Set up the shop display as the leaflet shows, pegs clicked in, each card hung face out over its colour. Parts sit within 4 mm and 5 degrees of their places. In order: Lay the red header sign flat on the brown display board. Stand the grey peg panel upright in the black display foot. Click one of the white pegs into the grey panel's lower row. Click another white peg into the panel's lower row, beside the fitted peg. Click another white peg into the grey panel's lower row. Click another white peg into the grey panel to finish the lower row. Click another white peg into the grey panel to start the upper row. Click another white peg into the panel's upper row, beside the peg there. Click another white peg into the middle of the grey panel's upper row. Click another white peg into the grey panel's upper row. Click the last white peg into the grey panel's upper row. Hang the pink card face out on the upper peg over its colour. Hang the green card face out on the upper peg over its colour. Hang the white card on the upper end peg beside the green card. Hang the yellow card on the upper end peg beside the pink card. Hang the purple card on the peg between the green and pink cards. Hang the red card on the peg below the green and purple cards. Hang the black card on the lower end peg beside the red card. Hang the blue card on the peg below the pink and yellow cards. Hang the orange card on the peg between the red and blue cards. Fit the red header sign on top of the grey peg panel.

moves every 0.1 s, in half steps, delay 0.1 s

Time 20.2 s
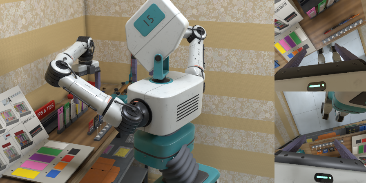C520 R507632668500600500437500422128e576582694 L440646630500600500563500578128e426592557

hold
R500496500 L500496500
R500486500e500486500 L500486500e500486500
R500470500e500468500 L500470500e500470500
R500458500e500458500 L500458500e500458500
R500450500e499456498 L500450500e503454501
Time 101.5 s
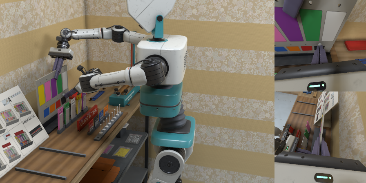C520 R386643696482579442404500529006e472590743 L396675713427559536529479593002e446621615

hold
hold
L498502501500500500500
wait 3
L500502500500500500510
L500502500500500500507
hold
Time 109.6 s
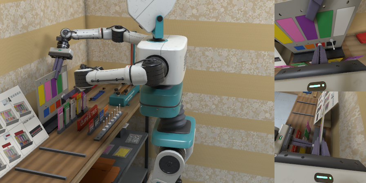C520 R386643696482579442404500529006e472590743 L397672697423560523529500596002e442614608

hold
L497504499500500500500
hold
L496504501
L490506503
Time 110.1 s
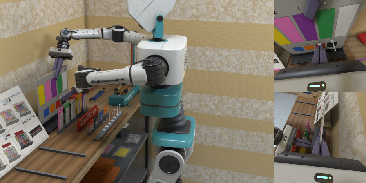C520 R386643696482579442404500529006e472590743 L395673697424560523529500596002e442615608

R501520504 L487506504
R501522504501500497500 L487504506
R503522503 L489502505
L492506502501500502500
L494508500
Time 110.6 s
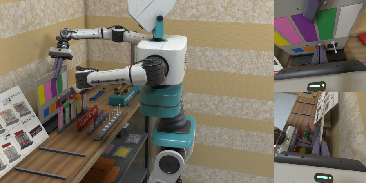C520 R386643696482579442404500529006e472590743 L393674698424560523529500596002e442615609

L494510500500500500500
R503522501 L492510500
R504524501501500496500 L489502499
R506526500500500494500 L485498500500500500500
R510528497499502490500 L475496499501498504500
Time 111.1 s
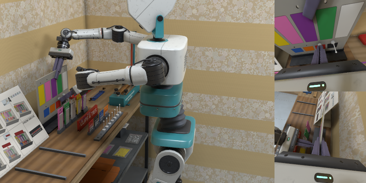C520 R386643696482579442404500529006e472590743 L393675698423560524529500596002e442616609

R513530496498502488500 L468494499
L464490499500498506500
R513530496 L468488497
L468490499
R511524496499500490500 L475494499502498506500
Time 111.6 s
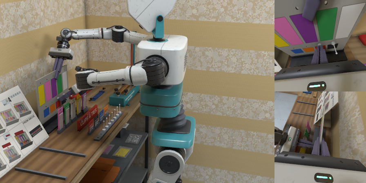C520 R386643696482579442404500530006e472590743 L391675698423560524530500596002e442616609

R506510500501500496500 L489498499501498502500e499494498
R501500504502500499500 L500502500500500500500e499492503
R499498504 L502502499500500500500e499498498
hold
hold
